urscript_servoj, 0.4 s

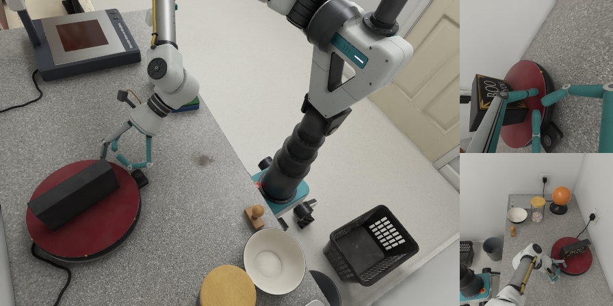R joints 115 38 -125 110 -140 52 94, 699 -136 56, 80 5 -60, -60 -4 -80, 9, tips 0 -1 200, 14 8 146, -14 8 146. Torso joints 342. Camera 715 312 735, -40 -39 -83, -83 54 14
servoj([2.0147, 0.6680, -2.1803, 1.9220, -2.4442, 0.9158, 1.6380])
rq_move(242)
set_thumb([0.000, -0.001, 0.200])
set_index([0.014, 0.008, 0.146])
set_middle([-0.014, 0.008, 0.146])
set_torso([0.342])

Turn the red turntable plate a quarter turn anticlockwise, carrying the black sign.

servoj([2.0493, 0.6766, -2.1776, 1.9314, -2.3949, 0.9190, 1.6071])
rq_move(235)
set_thumb([0.000, 0.007, 0.197])
